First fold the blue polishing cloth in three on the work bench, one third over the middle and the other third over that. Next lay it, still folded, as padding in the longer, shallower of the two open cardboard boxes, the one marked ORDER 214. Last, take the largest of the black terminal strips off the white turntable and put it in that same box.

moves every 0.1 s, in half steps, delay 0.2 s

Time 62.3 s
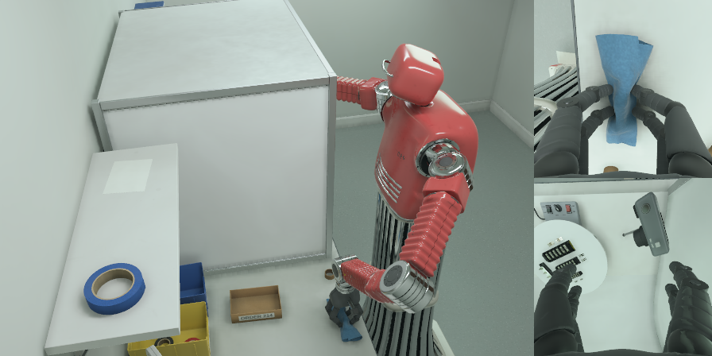C536 R485766641500600500515500401126t518426647i518574647m482574647r482426647e529717709 L546843524500600500403500476022t519517647i518479646m482481647r482521647e573738462

Lt500495500i500504500m500505500r500495500
Li500504500m500505500r500495500
Li500504500m500505500r500495500
Li500504501r500495500
Li500504500
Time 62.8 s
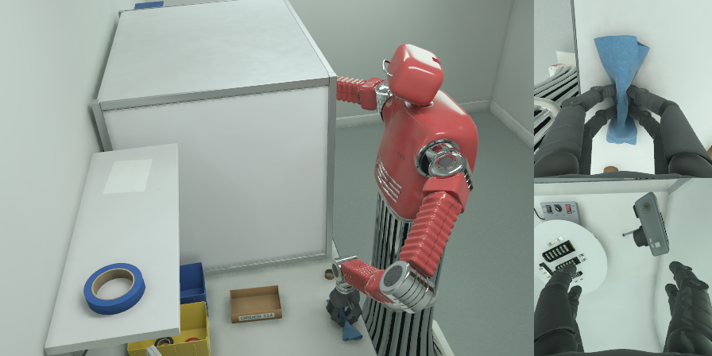C536 R485766641500600500515500401126t518426647i518574647m482574647r482426647e529717709 L546843524500600500403500476010t519511647i518485646m482487647r482514647e573738462

Li500504500r500496500
Lt500495498i500504498m500506498r500495498
Lt500491496i500510496m500512495r500489495
Lt500489495i500513494m500516493r500486493
Lt500491496i500511495m500513494r500488495
hold
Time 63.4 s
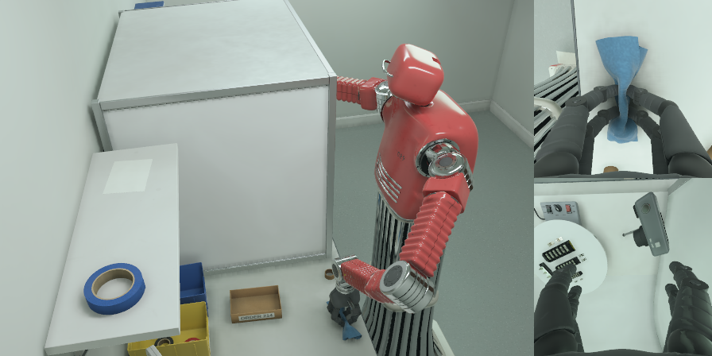C536 R485766641500600500515500401126t518426647i518574647m482574647r482426647e529717709 L546843524500600500403500476003t519508646i518489646m482490646r482510646e573738462

Lm500513494
hold
L500492500
L497476500
L494460499
L492450499
L492448499
L494454499e497470492
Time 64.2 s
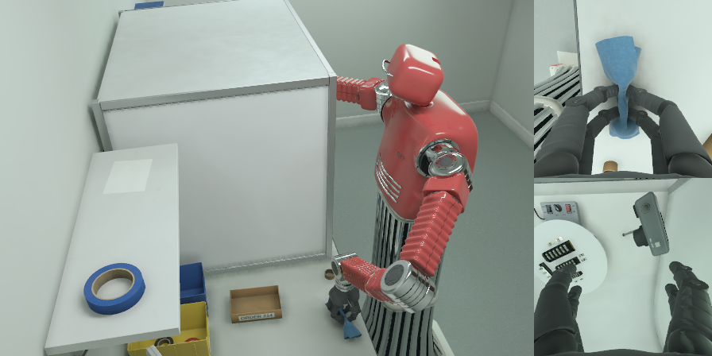C536 R484766641500600500515500401126t518426647i518574647m482574647r482426647e529717709 L545839524500600500403500476002t518508646i518489645m482491646r482509646e573736461

L494468499e495478496
L498484501e497492500
L500494500e502500499
Lm500512495
hold
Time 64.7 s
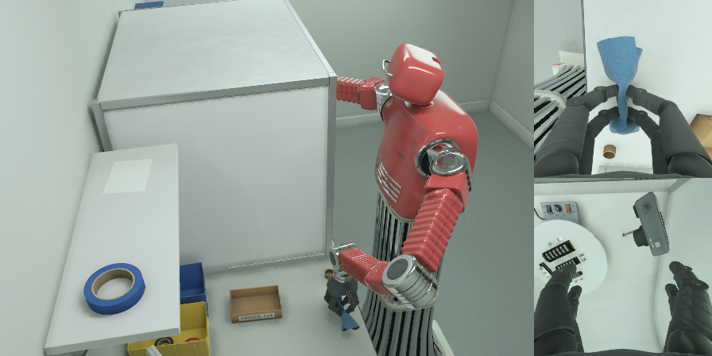C536 R485766641500600500515500401126t518426647i518574647m482574647r482426647e529717709 L543830524500600500403500476002t518508646i518489645m482491646r482509646e573730459

Li500510496
L500490500
L496474501r500489496
L484456502500494500500t500492497
L466446505500484500500
L445450510500474500500r500490496
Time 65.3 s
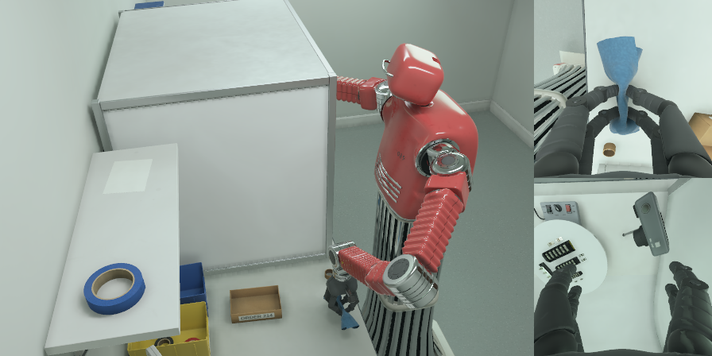C536 R485766641500600500515500401126t518426647i518574647m482574647r482426647e529717709 L543828524500600500403500476002t518508646i518489645m482491646r482509646e573729458

L432472515500462500500t500493497i500509497m500511495r500491496
L425490519500454500500t500494497i500508497m500510496r500492496
L424498521500452500500t500495498i500507498m500509497r500493497
L422498522500452500500i500506498m500508497r500494498
L424498521500452500500
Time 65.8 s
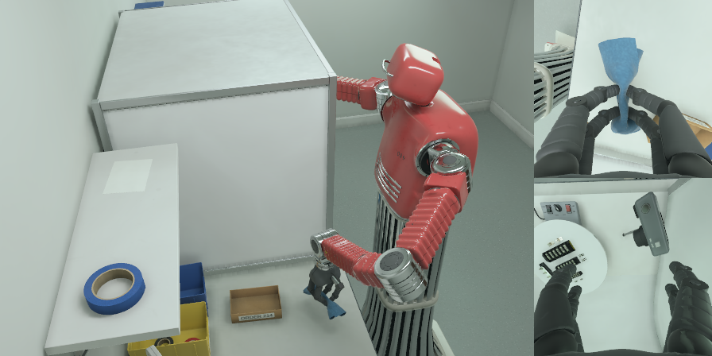C536 R485766641500600500515500401126t518426647i518574647m482574647r482426647e529717709 L528819527500600500413500450002t518508646i518489646m482491646r482509646e567727462

L425498519498452501500m500507497r500494498e456508542
L426500521500454503500t500496498i500505498m500506497r500495498e456508544
L422498522501452502500i500504499m500506498e458508545
L425498519500452500500t500497499m500505498r500496499
L424498521500452500500
